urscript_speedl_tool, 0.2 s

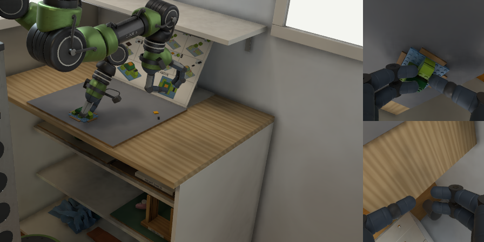R 18 583 1322, 45 87 23, 78 -50 38, 20, tips 0 -19 129, 12 18 131, -12 18 131. L -260 751 1454, -33 91 27, -25 19 -95, 13, tips 0 15 129, 12 -16 131, -12 -13 130. Base. Camera 779, 4 46 89, 100 -8 0

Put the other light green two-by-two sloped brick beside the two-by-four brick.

speedl(in_tool([0.000, 0.000, 0.000, 0.00, 0.00, 0.00]), a=5) # right
rq_move(216) # right
set_thumb([0.000, 0.000, 0.000]) # right
set_index([0.000, 0.000, 0.000]) # right
set_middle([0.000, 0.000, 0.000]) # right
speedl(in_tool([-0.009, -0.004, -0.023, 0.00, 0.00, 0.00]), a=5) # left
rq_move(210) # left
set_thumb([0.000, 0.014, 0.000]) # left
set_index([0.000, -0.013, 0.000]) # left
set_middle([0.000, -0.021, 0.005]) # left
set_base([0.000, 0.000, 0.00])
